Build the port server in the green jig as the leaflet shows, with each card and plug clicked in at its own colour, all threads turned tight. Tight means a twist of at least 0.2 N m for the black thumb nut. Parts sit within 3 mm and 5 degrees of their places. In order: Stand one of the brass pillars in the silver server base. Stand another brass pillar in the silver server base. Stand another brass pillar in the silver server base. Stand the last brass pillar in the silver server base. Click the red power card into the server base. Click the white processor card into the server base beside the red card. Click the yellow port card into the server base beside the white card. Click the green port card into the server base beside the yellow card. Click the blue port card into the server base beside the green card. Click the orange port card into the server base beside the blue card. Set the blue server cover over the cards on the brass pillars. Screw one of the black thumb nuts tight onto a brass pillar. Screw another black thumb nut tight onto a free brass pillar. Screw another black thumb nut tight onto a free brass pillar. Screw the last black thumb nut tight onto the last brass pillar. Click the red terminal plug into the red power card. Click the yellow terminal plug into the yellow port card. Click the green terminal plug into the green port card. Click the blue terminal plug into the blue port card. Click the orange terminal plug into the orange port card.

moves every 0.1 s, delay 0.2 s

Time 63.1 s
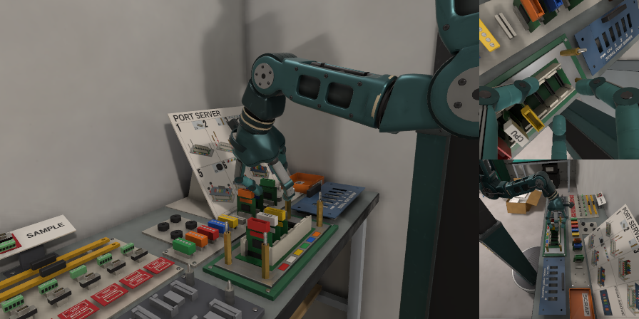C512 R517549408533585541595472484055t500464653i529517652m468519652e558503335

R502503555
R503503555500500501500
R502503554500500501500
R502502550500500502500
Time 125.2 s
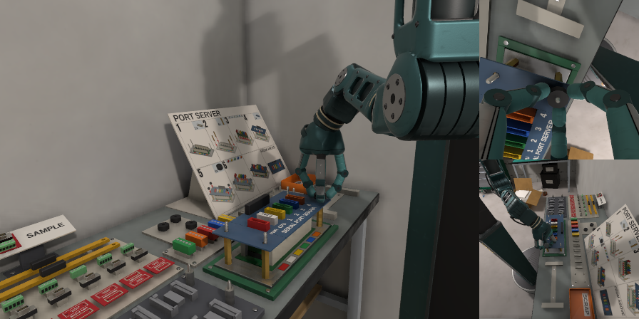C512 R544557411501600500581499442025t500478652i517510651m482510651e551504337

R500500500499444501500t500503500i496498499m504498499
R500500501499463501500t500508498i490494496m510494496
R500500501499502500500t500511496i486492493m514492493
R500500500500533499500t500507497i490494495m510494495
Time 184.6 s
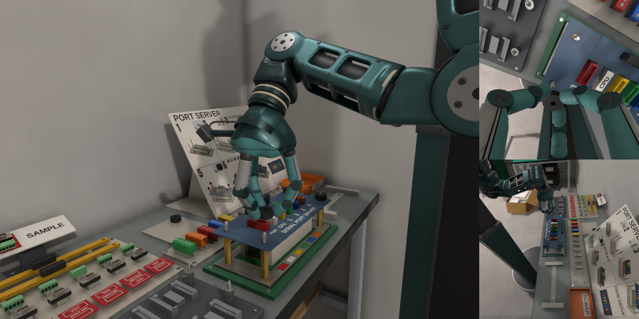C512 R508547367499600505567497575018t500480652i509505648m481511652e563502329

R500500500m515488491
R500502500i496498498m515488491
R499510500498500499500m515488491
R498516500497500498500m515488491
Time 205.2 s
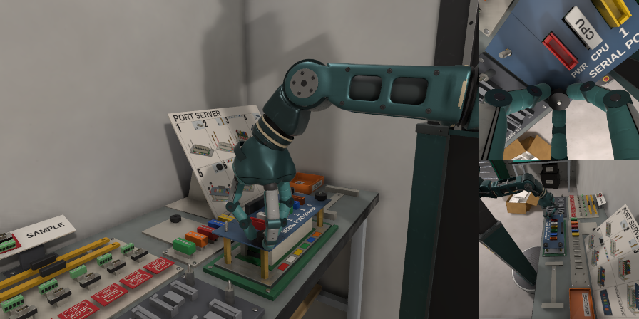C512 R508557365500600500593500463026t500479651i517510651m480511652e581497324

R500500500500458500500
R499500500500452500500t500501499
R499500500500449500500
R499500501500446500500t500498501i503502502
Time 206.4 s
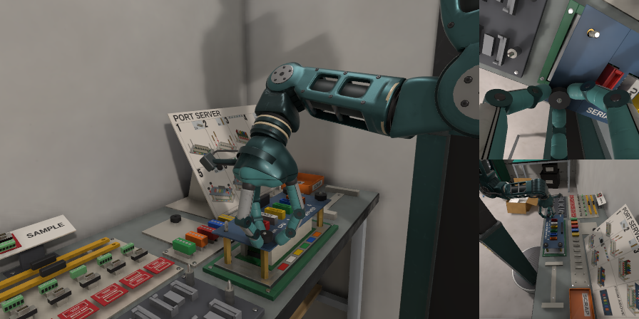C512 R508558364500600500581500558023t500480651i517510651m483510651e566501325

R500500501501551500500t500504498i496497498m504498498
R501499501501543500500t500499500i501500500m499501500
R501500501500538500500i501501500m498501500
R500500501500515501500
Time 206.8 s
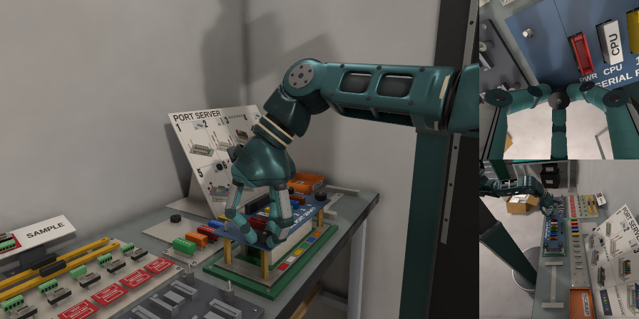C512 R508557364501600500599499487023t500479651i517510651m483510651e577498322

R500500500500485501500
R500500499500465500500
R499500499500455500500
R499500500500450500500
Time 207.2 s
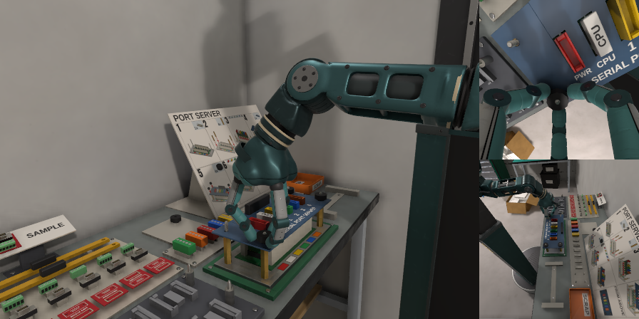C512 R508557365500600500600500497026t500478651i518510651m482511651e576498321

R499500501500446500500
R500500501500445500500t500501502i503502502m500500502
R500500501499445500500m501499502
R500500500499460500500t500497501
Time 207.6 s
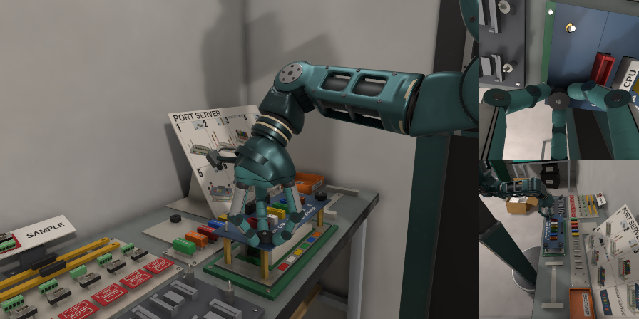C512 R508557365500600501573500568026t500479652i519511651m482511651e565502327

R500500500500497500500t500502498i495497498m503498498
R500500500500530499500t500508496i489494495m508495495
R500500500500548499500t500512495i485491493m513493493
R500500500500554500500t500509496i491495495m511494494
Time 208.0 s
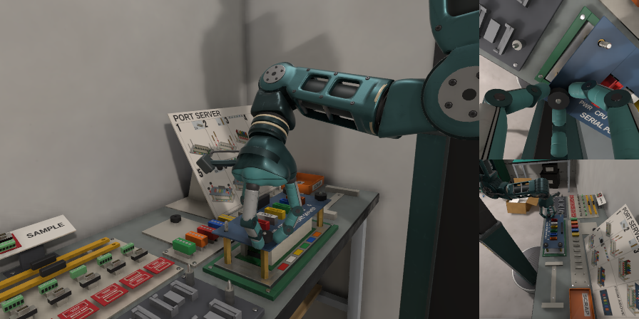C512 R508557365500600500564500577022t500480651i516509651m483510651e563502329

R500500500500555500500t500509496i490494495m512493494
R500500500501552500500t500506497i494497497m507496496
R500499500501546500500t500501500i499499500m501499500
R500499500501541501500t500499500i501500500m499500500
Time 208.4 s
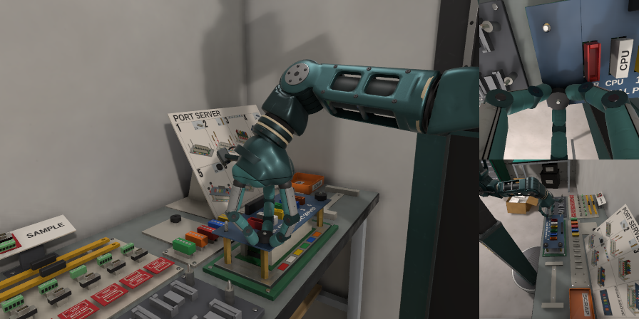C512 R508558364501600500600499507021t500480651i515509650m484510651e574498321

R500500500501524501500t500499500i501501500m499501500
R500500500500494501500t500499500
R500500500500470500500
R499500500500457500500
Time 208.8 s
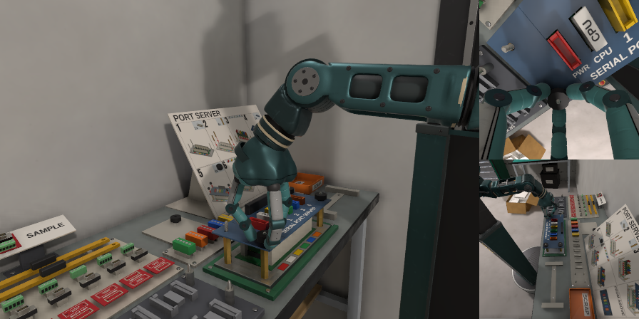C512 R508557365500600500597500478025t500478652i517510651m482511652e579497322

R498500500500451500500
R499500500500447500500
R500500501499445500500t500498501i503502502m500500501
R500500501499445500500t500501500i500500501m501499500
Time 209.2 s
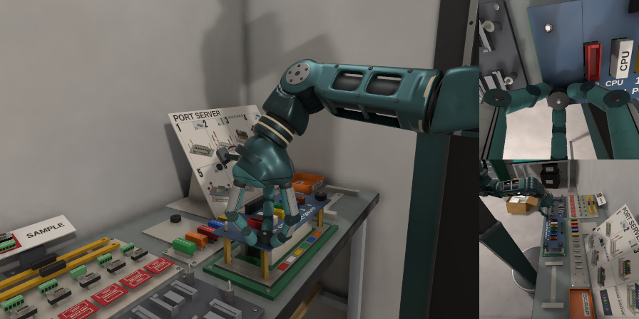C512 R508557364500600501588499547026t500478652i517510651m482510651e569500324

R499500500500451500500t500506498i493496497m507496497
R500500500500485499500t500511495i486492493m513493493
R500500500499523499500t500511495i487492493m513492493
R500499500500545500500t500506498i493496497m508495496
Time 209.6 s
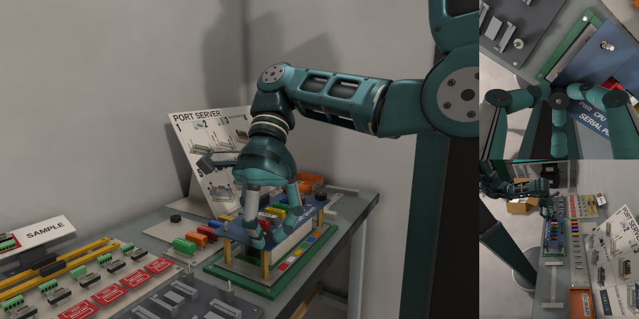C512 R508558365500600500548500588021t500480651i516509651m484509651e562503331

R501499500500553500500
R501500500500555500500i492496497m509495496
R501500500500554500500t500505498i493496497m508496497
R501500500501548500500t500502499i498499499m503499499
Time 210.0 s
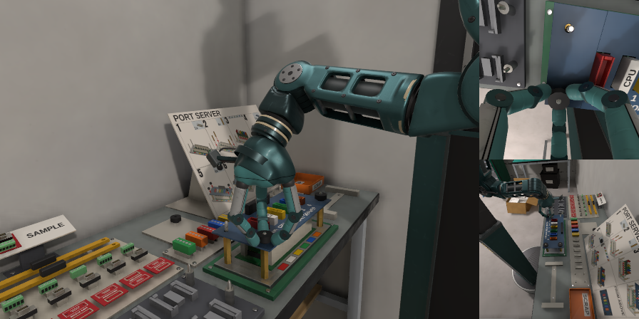C512 R508558365500600500595500532021t500480651i516509651m484509651e570500323

R501500500501541500500t500499500i501500500m499500500
R501500500501531500500t500499500i501501500m499501500
R500500500501503500500t500499500
R500500500500476500500
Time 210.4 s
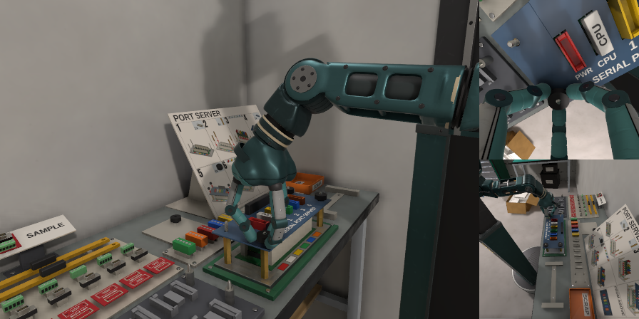C512 R508557365500600500596499471024t500479652i517510651m482510652e580497323

R500500500500460500500
R499500499500452500500
R499500500500448501500m500500499
R499500501500446501500t500499501i502501501m499500501
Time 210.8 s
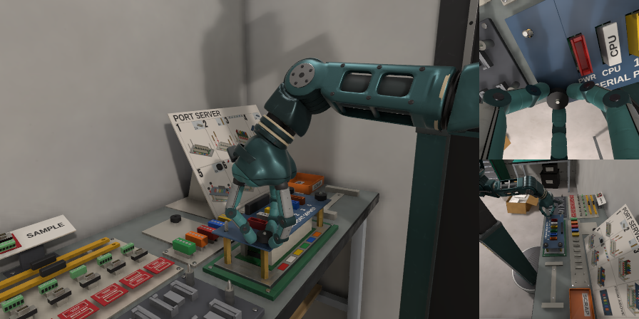C512 R508557364501600500597499522025t500478652i517510651m482510652e572499322

R499500501499445500500
R500500501499445499500t500504498i495497498m505497498
R500500501500461499500t500510496i488493495m511493495
R500500500500483499500t500511495i486492493m514492493
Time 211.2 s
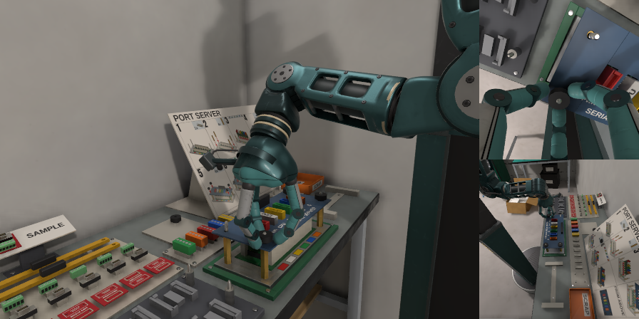C512 R508557365499600500550500586025t500478652i518510652m482510652e562503331

hold
hold
R500500499500519500500
R499500500500537500500
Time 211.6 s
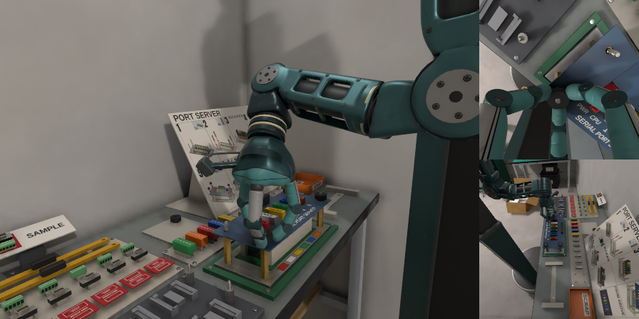C512 R508557365500600500537500593020t500480651i516509651m485509651e560503333

R500499500500547500500
R500499499500553500500
R500500500501555500500
R500500500501554500500t500507498i491495496m509495496
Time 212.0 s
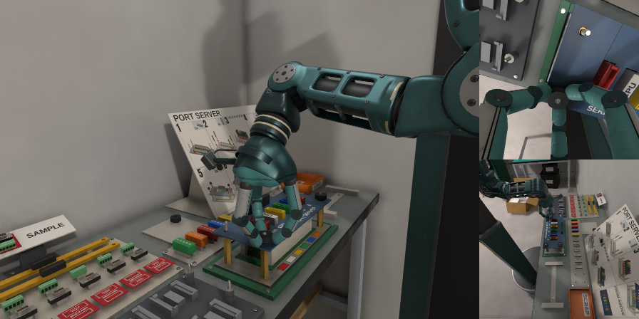C512 R508558365501600500587500550020t500480651i516509651m484509651e567501325

R500499500501548501500t500502499i497498499m503498499
R500500500501542501500t500499500i501500500m499500500
R499500500500531501500i501501500
R499500500500503500500t500499500m499500500
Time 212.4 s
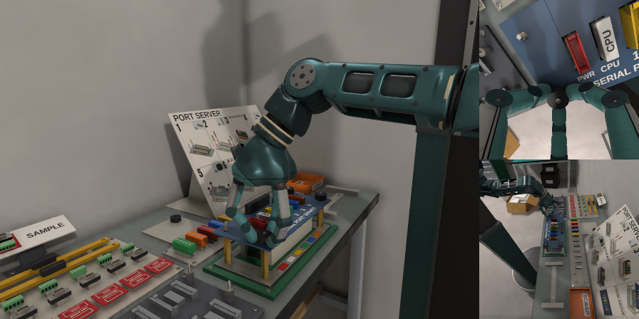C512 R508557364501600500598499480022t500479651i516509651m483510651e579497322

R500500500500477500500
R499500500500461500500m500500499
R499500500500453500500
R499500500500448500500t500501499
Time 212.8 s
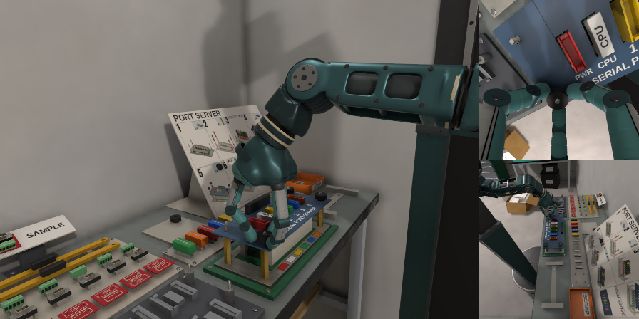C512 R508557365501600500600499502025t500478652i517510651m483510651e575498321

R499500501500446501500t500499501i501501501m497501502
R499500501499445500500t500502501i502501501
R500500501499445499500
R500500500499470499500t500501499i497498499m502499499
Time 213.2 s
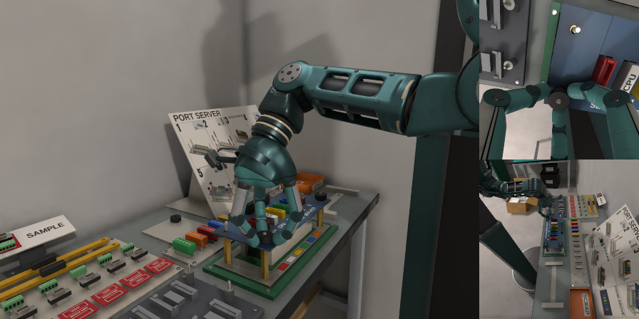C512 R508557364499600501568500573027t500478652i518511652m481511652e564502328

R500500500500510500500t500505497i491495496m509495496
R501500500500538500500t500509495i486492493m514492493
R501500500500550500500t500509497i489494495
R501500500500555500500t500506498i492496497m509495496
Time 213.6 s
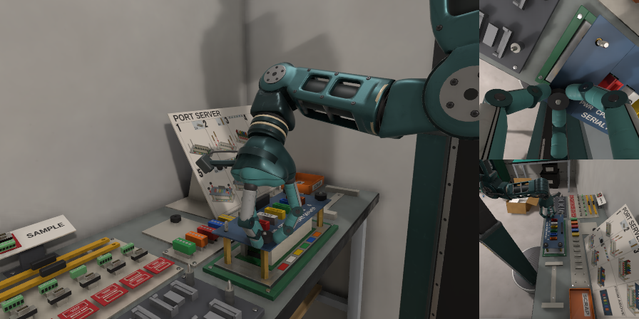C512 R508558365500600500568500573022t500480651i515509651m483510651e564502328

R501499500500556500500t500507498i491495496
R501500500500551500500t500503498i496497498m504497498
R500500500501544500500t500500499i500500499m500500499
R500500499501538500500t500499500i501500500m499500500
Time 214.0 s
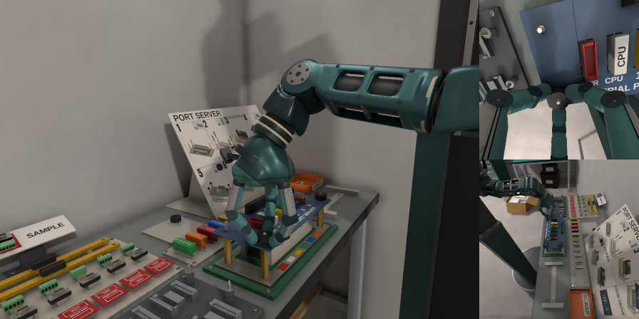C512 R508558365500600499600500501022t500480651i515509651m483510651e575498321

R500499499501515500500t500499500i501501500
R500500500500485500500
R500500500500466500500
R499500500500456500500
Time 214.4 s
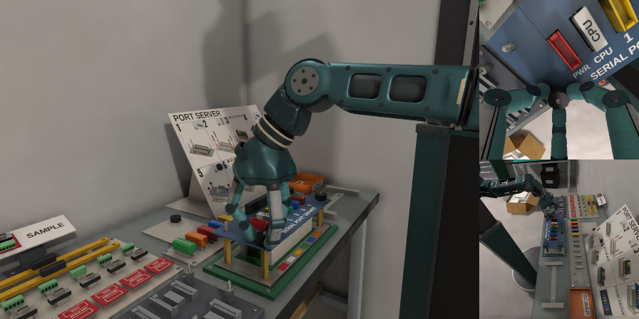C512 R508557365501600500598499481025t500478651i517510651m482511652e578497322

R499500500500450501500
R499500501500447501500t500501500
R499500501500445500500t500501501i502501501m502499501
R499500501499445499500t500502501
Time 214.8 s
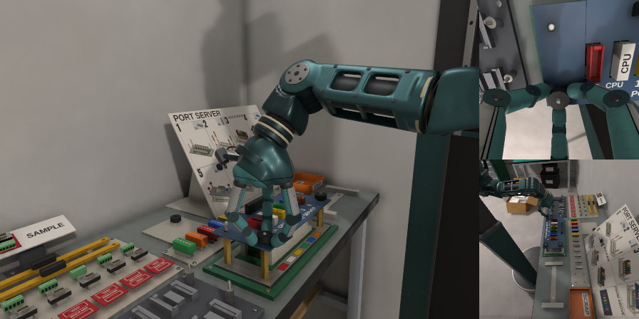C512 R508558364500600501586500550025t500478651i518510651m482510652e568500324

R500500500499457499500t500499500i500500501m499500500
R500500501500493500500t500503498i493496497m505497497
R500500501500529500500t500507496i488493494m511494494
R500500500500548500500t500507497
